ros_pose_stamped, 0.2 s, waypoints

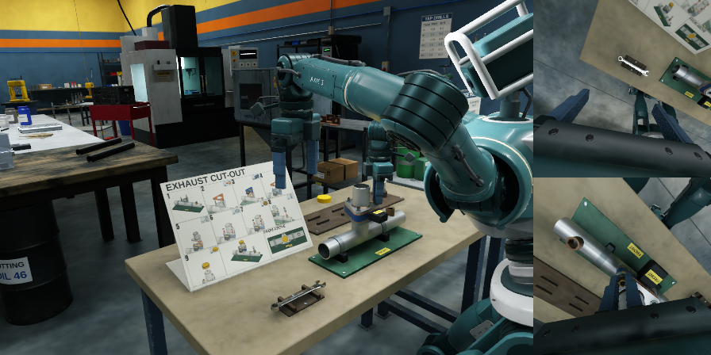R 342 -58 154, 0 1 -100, -63 78 1, 12. L 352 370 336, 0 0 -100, 0 -100 0, 110. Base. Camera -58 1002 554, 59 -76 -28, -80 -60 -4
right_pose: {position: {x: 0.3423, y: -0.0582, z: 0.1537}, orientation: {x: -0.333, y: 0.943, z: 0.004, w: 0.002}}
right_gripper: {position: 0.0124}
left_pose: {position: {x: 0.3517, y: 0.3703, z: 0.3357}, orientation: {x: -1.000, y: -0.001, z: 0.000, w: 0.000}}
left_gripper: {position: 0.1100}
base: {forward: 0.0000, left: 0.0000, turn_left: 0.000}

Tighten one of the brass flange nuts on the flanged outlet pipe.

right_pose: {position: {x: 0.3411, y: -0.0566, z: 0.1537}, orientation: {x: -0.108, y: 0.994, z: 0.003, w: 0.003}}
right_gripper: {position: 0.0099}
left_pose: {position: {x: 0.3517, y: 0.3709, z: 0.3356}, orientation: {x: -1.000, y: -0.001, z: 0.000, w: 0.000}}
base: {forward: 0.0003, left: 0.0001, turn_left: 0.001}
